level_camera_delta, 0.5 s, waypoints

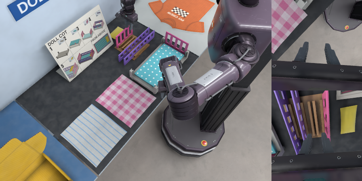R -40 1044 1103, 0 100 0, -75 0 66, 23. L 174 1065 599, 0 100 0, 100 0 3, 40. Base. Camera 1203, 0 86 51, 100 0 0

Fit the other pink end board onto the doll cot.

R500500499500500500500 L500500499 B494485523
